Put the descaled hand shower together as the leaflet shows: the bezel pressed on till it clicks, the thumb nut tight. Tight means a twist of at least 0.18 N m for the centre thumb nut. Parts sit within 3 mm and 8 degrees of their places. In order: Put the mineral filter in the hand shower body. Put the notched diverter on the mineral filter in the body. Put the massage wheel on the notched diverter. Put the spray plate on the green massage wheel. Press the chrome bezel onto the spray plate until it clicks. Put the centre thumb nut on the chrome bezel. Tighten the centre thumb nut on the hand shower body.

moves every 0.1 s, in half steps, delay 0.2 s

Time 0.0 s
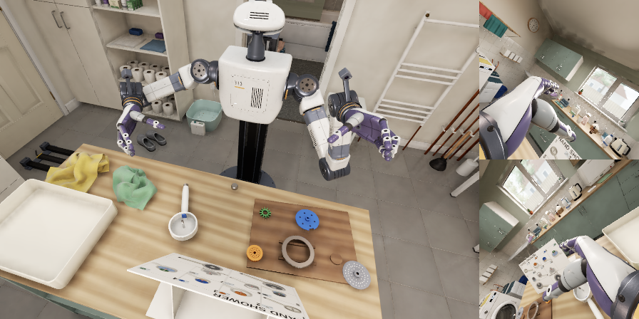C546 R433624388580520443441504419096t515488623i521606624m504606625r487607622l472604602e385663499 L568589349441506419426535557096t515512623i521394624m504394625r487393622l472396602e599676410

hold
B500495500
B500483500
B500468500
B500455500
B500448500
B500446500
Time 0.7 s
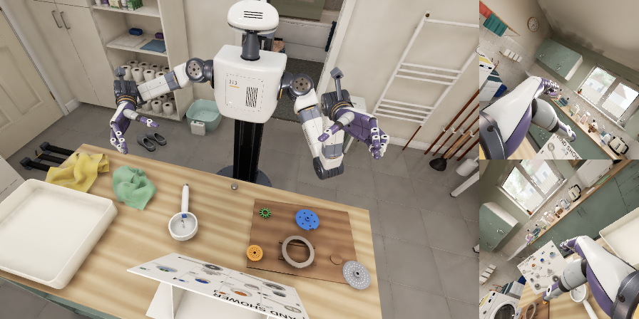C546 R422624391580520443441504419096t515488623i521606624m504606625r487607622l472604602e373663502 L557589352441506420426535557096t515512623i521394624m504394625r487393622l472396602e588676413

B500452501
B500462501
B500475500
hold
hold
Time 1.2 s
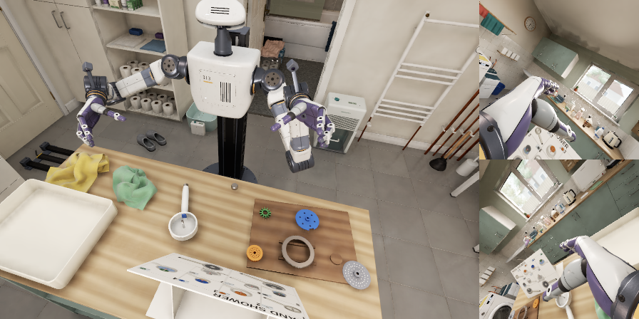C546 R397624398580520443441505419096t515488623i521606624m504606625r487607622l472604602e350663508 L532589359441506419426536557096t515512623i521394624m504394625r487393622l472396602e565676419

hold
hold
hold
hold
hold
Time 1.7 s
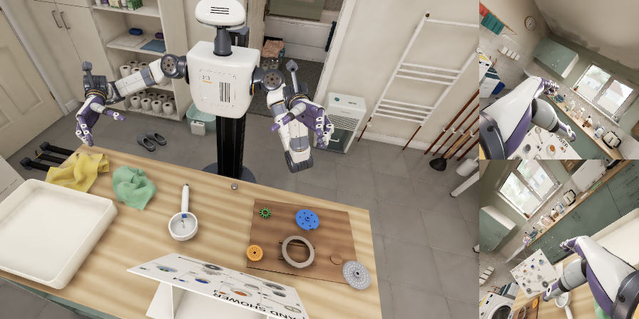C546 R398624398580520443441504419096t515488623i521606624m504606625r487607622l472604602e351663508 L534589359441506419426535557096t515512623i521394624m504394625r487393622l472396602e565676419

hold
hold
R500500500500500498500
R504496502500498494500
R514492503501494488500e500500498
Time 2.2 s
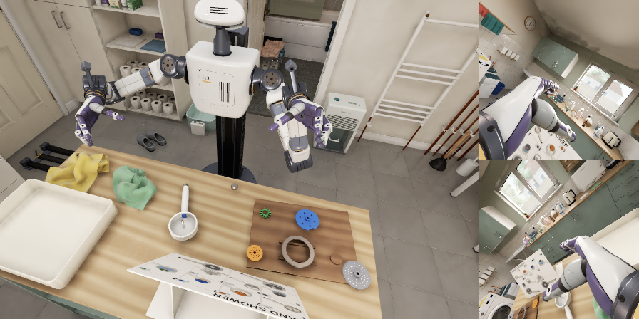C546 R398624398580520443441505419096t515488623i521606624m504606625r487607622l472604602e350663508 L533589359441506419426535557096t515512623i521394624m504394625r487393622l472396602e565676419

R521488506501490482500e498496502
R525484508502488476500e498496502
R527480510503486468500e498496500
R531474512503484462500e498496500
R531468514505482457500e498498500
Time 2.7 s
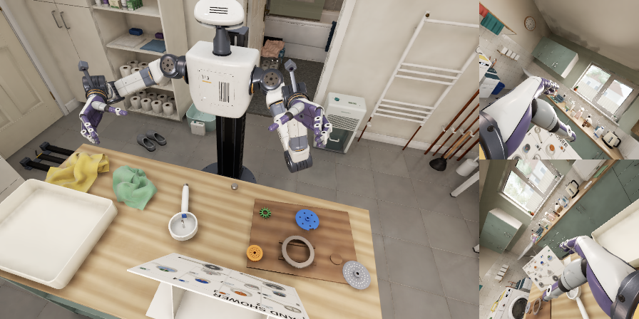C546 R404620400587505450450516415096t515488623i521606624m504606625r487607622l472604602e350663508 L533589359441506419426535557096t515512623i521394624m504394625r487393622l472396602e565676419

R531462518506480451500e500498498
R528456518509478443500e500496496
R524452518511476437500e498496500
R515448517515476433500e498496498
R507446515518476428500e498496498
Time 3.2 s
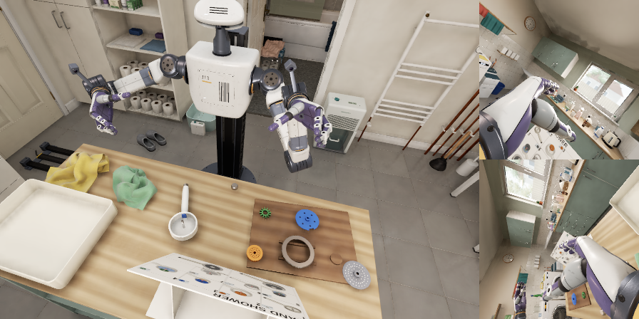C546 R411608404588466466480539410096t515488623i521606624m504606625r487607622l472604602e350662508 L533589359441506419426535557096t515512623i521394624m504394625r487393622l472396602e565676419

R497446512522476424500e500496498
R486448505524476420500e500496498
R476452500528476418500e498494498
R465460493531476415500e498498498
R457470485535476411500e500498496
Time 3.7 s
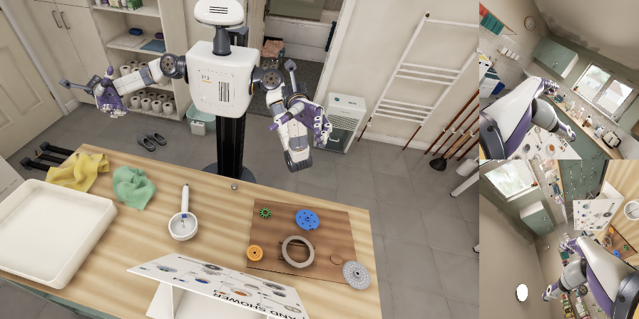C546 R408593407553421469531552421096t515488623i521606624m504606625r487607622l472604602e349660507 L533589359441506419426535557096t515512623i521394624m504394625r487393622l472396602e565676419

R450484476537478411500e500498498
R447498470541480410500
R447512464545480410500
R451528460547480412500
R454544457549482412500e498496498
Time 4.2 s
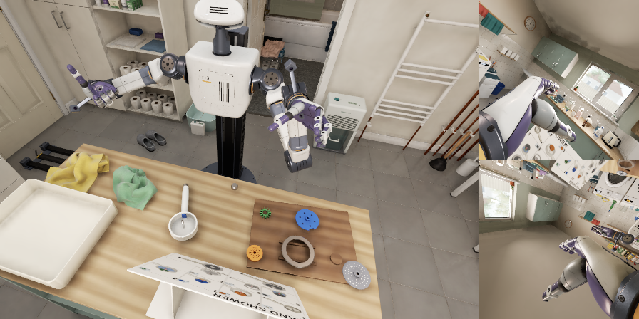C546 R393590399493418444580529447096t515488623i521606624m504606625r487607622l472604602e349659507 L533589359441506419426535557096t515512623i521394624m504394625r487393622l472396602e565676419

R461560459551486414500e500498496
R471572462553486415500e498496498
R479582468554488419500e498494500
R486588475554490423500e498494502
R495592484557494429500e498492500
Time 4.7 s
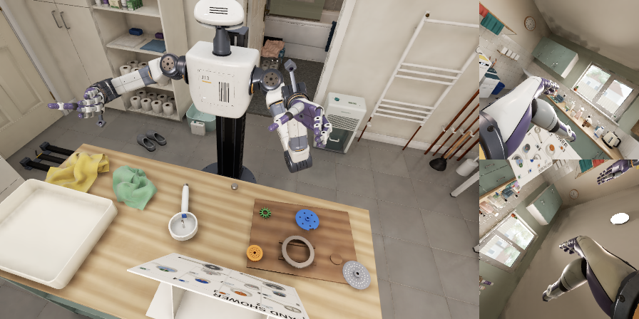C546 R383608388457473414590481461096t515488623i521606624m504606625r487607622l472604602e348657506 L533589359441506419426535557096t515512623i521394624m504394625r487393622l472396602e565676419

R502594494557496433500e496492502
R506594502555498439500e496492504
R507592509554500446500e496494506
R506588520552502452500e497494510
R502584528551504458500e497494512
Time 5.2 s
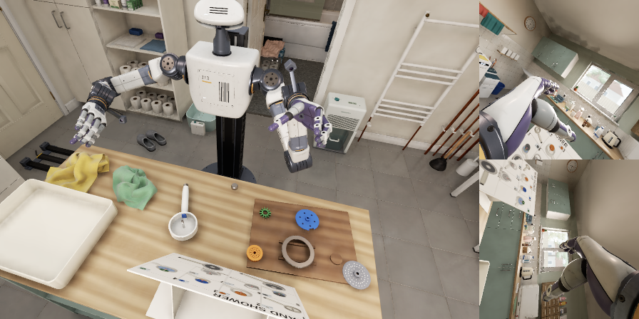C546 R383635387464541416572455447096t515488623i521606624m504606625r487607622l472604602e348656507 L533589359441506419426535557096t515512623i521394624m504394625r487393622l472396602e565676419

R499578534549508464500e497490512
R497572538548508470500e497492512
R495564543544508474500e497492514
R493554541539508481500e497494514
R495542537531506485500e499494510
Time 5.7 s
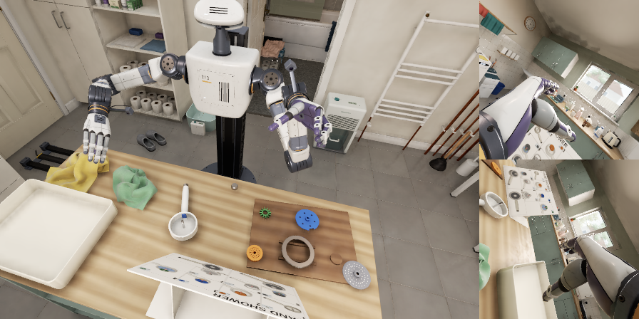C546 R383656397479581445554463425096t515488623i521606624m504606625r487607622l472604602e347654511 L533589359441506419426535557096t515512623i521394624m504394625r487393622l472396602e565676419

R496530528523504490500e499496508
R496520522517504493500e499496508
R497512512512502497500
hold
R500502500
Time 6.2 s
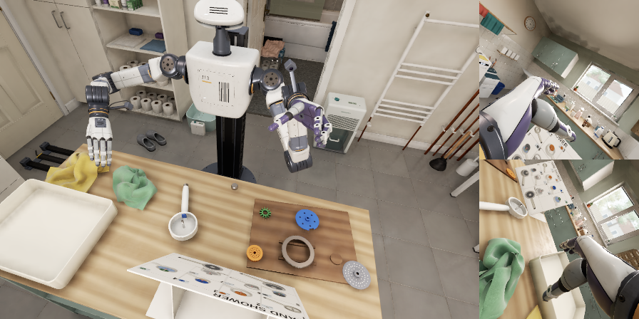C546 R383664405484591463548474416096t515488623i521606624m504606625r487607622l472604602e347653513 L533589359441506419426535557096t515512623i521394624m504394625r487393622l472396602e565676419

hold
hold
L498520496503502492500
L495544490509502483500
L493566485512502475500
L488578481516504469500
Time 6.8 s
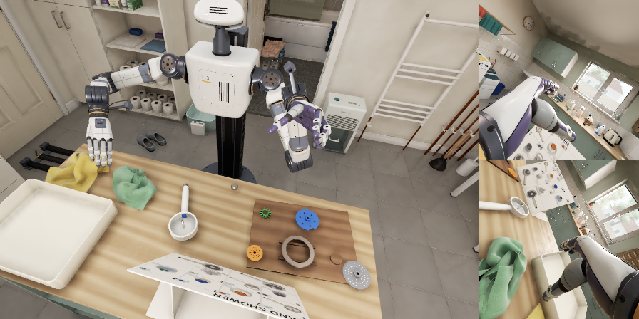C546 R382664405484592463548474416096t515488623i521606624m504606625r487607622l472604602e347653513 L533593358441512420428538559096t515512623i521394624m504394625r487393622l472396602e567677421

L486584481517506465500
L488586481517504465500e545510537
L488588481517504465500
L488588479517504465500
L486588479517506465500
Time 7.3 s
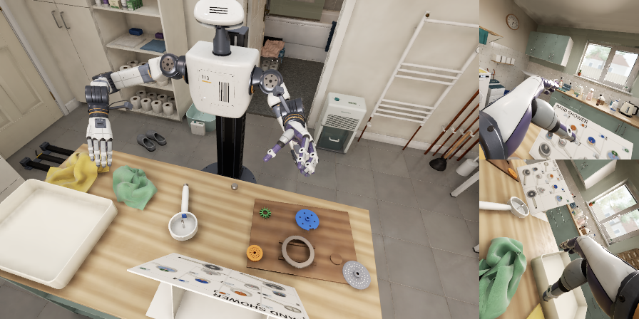C546 R383664405484592463548474416096t515488623i521606624m504606625r487607622l472604602e347653513 L530616353446540426443548567096t515512623i521394624m504394625r487393622l472396602e577681430

L484588479517506467500
L486588479517504467500
L486588479517504465500e521494510
L486586479517504465500e518490505
L484588479517504465500
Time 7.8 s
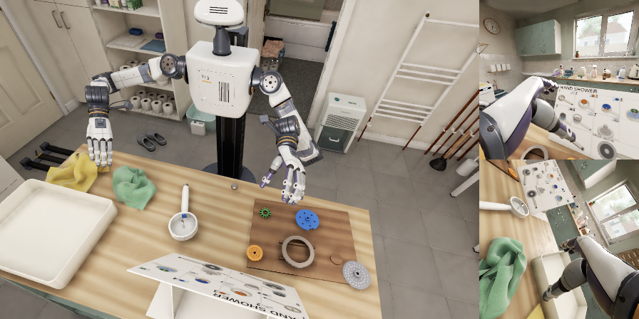C546 R383664405484592463548475416096t515488623i521606624m504606625r487607622l472604602e347653513 L527640348460565436463552577096t515512623i521394624m504394625r487393622l472396602e582681435

L484588479517504465500
L484590479517504465500
L484590479517504467500
L486590481515504467500
L487594483514504471500
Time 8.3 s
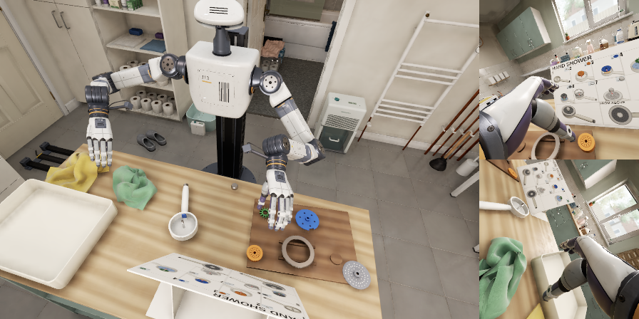C546 R383664405484592463548475416096t515488623i521606624m504606625r487607622l472604602e347653513 L524664343481584449482548586096t515512623i521394624m504394625r487393622l472396602e582681434

L489596485512504477500e492510503
L493582493507502485500
L498560498
L500532502
L500510500
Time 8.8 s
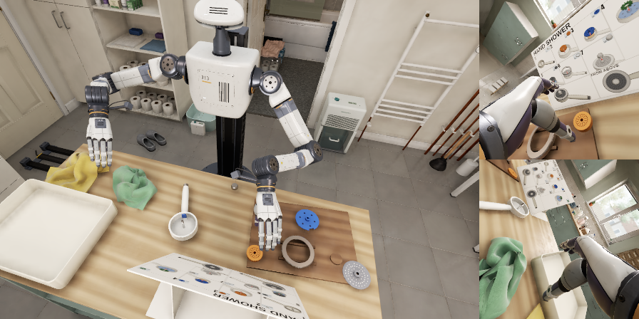C546 R383664405484592463548475416096t515488623i521606624m504606625r487607622l472604602e347653513 L522685340496590456492544590096t515512623i521394624m504394625r487393622l472396602e580684436

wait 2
L500500500
Lm500501500
Li498500500m500515500r500508501l500501501
Li496500500m500547485r500538496l502520507
Li495500500m501555465r502563471l505552498
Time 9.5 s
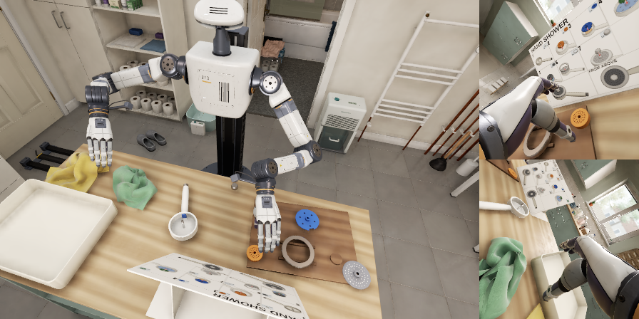C546 R383664405484592463548475416096t515488623i521606624m504606625r487607622l472604602e347653513 L522687340496590456492544590096t515512623i521394624m504398625r487395622l472396602e580684436

Lm502540454r502552451l507562471
Li498500500m502516465r502525452l505540452
Lr501504474l502512464
Ll500499483
hold
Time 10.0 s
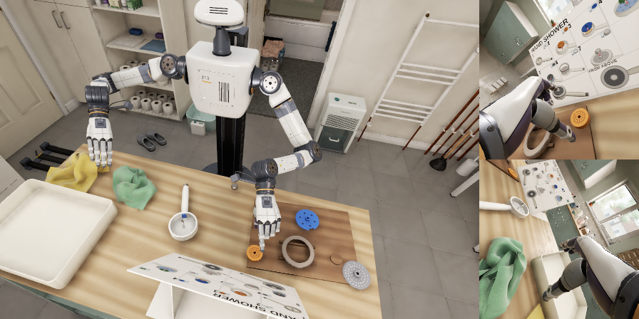C546 R383664405484592463548475416096t515488623i521606624m504606625r487607622l472604602e347653513 L522687340496590456492544590072t515512623i515395624m506456576r490460569l479462565e580684436

L500504498506500502500t500489501i500511501r500500498l500500497
L500514494512500503500r500500499
L499524488521502506500t500488501
L497532484527502508500t500495500i500505500
L496538480533502509500t500496501i500506501
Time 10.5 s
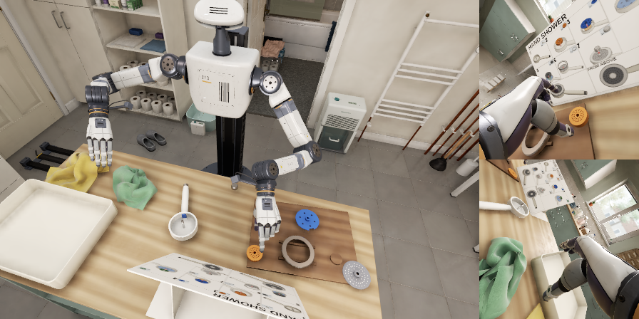C546 R383664405484592463548475416096t515488623i521606624m504606625r487607622l472604602e347653513 L522689339493593463491536593055t515501624i515406625m506456575r490460566l478461560e579684434

L496540480533502509500t500490501i500513501m500500497r500499498l501499498
L497540482533504509500t500499500i499500500m500501500r500499500l501500500
L497540484529504510500m500500501
L497540488523502508500r500500501l500500501
L500540494512502505500i500498500
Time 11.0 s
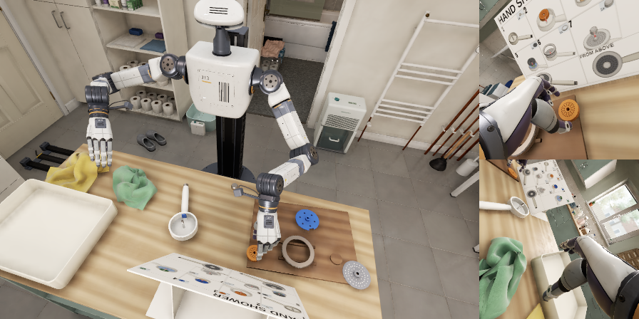C546 R383664405484592463548475416096t515488623i521606624m504606625r487607622l472604602e347653513 L521700336485598491492508599047t515495625i515411626m506457574r490459566l479461559e573682428

L500532498
L500518500500500500500
L500506500
hold
hold
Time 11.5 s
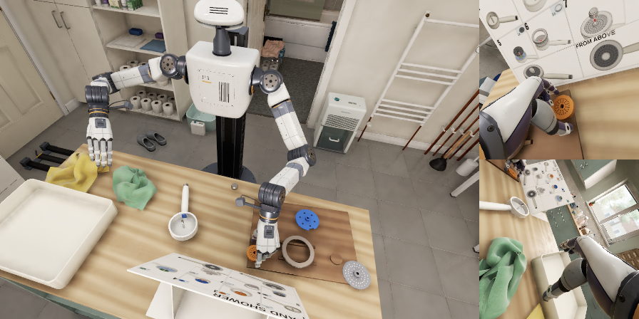C546 R383664405484592463548474416096t515488623i521606624m504606625r487607622l472604602e347653513 L520706335482598497493502600050t515497625i515409626m506456575r490459566l479461560e572682428

L500500502t499496500i500504500
L498496504t500496500
Lt500496500i500504500
Lt500496500i500504500
Lt500496500i500504500
Li500504500
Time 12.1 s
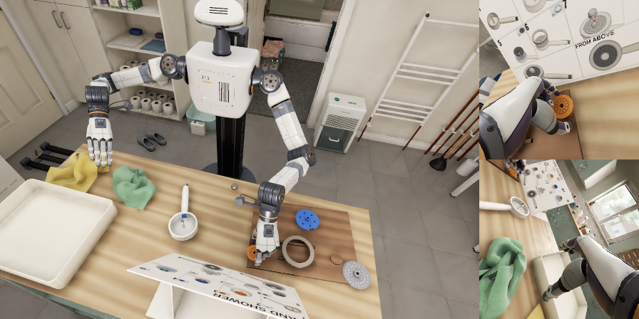C546 R383664405484592463548475416096t515488623i521606624m504606625r487607622l472604602e347653513 L520705336483598497493502600043t515493625i515414626m506456575r490459566l479461560e572682428

Lt500497500i500504500
Lt500497500i500505500
Lt500497500i500505500
L500498500t500497500i500505500
L500490500t500501500i501500500
L500480500t500497500i500504500m500500499r500500499
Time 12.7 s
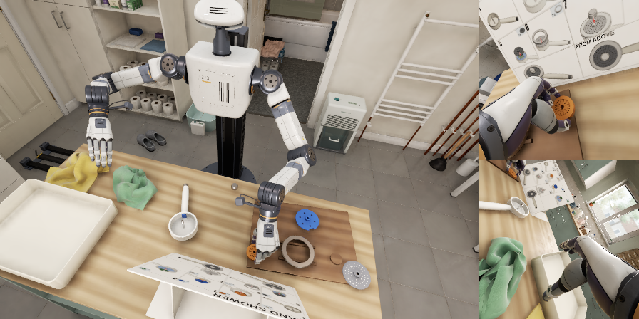C546 R383664405484592463548475416096t515488623i521606624m504606625r487607622l472604602e347653513 L520705336483598496493502600035t515488625i515421626m506456575r490459566l479461560e572682428

L500468500t501492499i501508499m500500497r500500497l500500498
L500460500t501488499i501512499l501500497
L500458498m500500497r500500497
L500464500t501487499i501513498m500500497r500500497l501499497
L500480500m500500497r500500497
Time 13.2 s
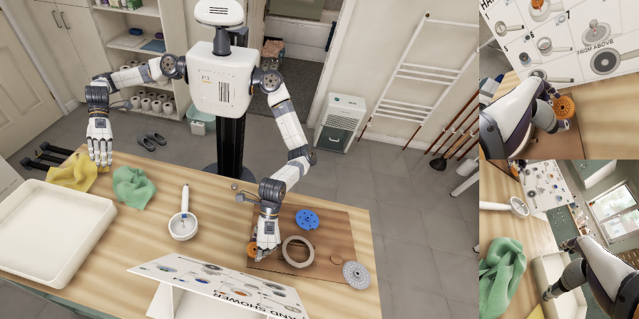C546 R383664405484592463548475416096t515488623i521606624m504606625r487607622l472604602e347653513 L520698336483598496493502600033t515487624i515422626m506456572r490459563l479461557e572680426

Li501512498m500500497r500500497l500500498
Lm500500497r500500497l500500498
hold
Lm500500497r500499497l500499498
L486496505500504500500
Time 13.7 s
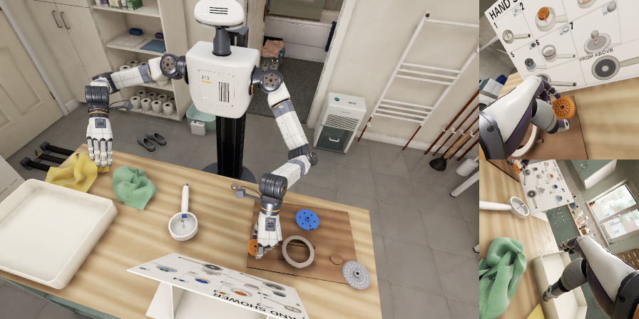C546 R383664405484592463548475416096t515488623i521606624m504606625r487607622l472604602e347653513 L520695336483598496493502600033t515487625i515423625m506456567r490460559l479460553e572679425

L461490513500514500500m500500497l500499498e493494493
L434482523500524500500m500499498r499499499
L412476531500532502500
L399474536502536502500
L393476537502538502500
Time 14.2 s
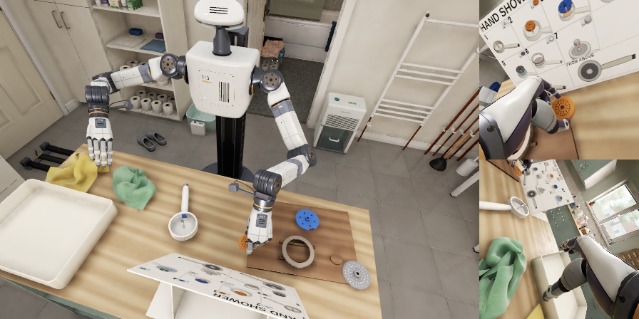C546 R383664405484592463548475416096t515488623i521606624m504606625r487607622l472604602e347653513 L508692340482598499508502600033t515487625i515423625m506455563r490458556l478459551e569678423

L393478537500540502500
L391484539500540502500
L391488539502540502500
L391496537502540502500
R500500500 L391498537502538502500
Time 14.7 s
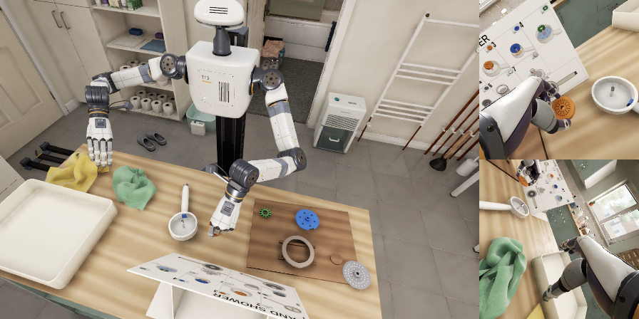C546 R383664405484592463548475416096t515488623i521606624m504606625r487607622l472604602e347653513 L480687350482598507541501591034t515487625i515423625m506455563r490458556l478459551e555677417

L395502537500538502500
L410510531500532502500
L441524521500520502500
L471528510500510502500
L490520505
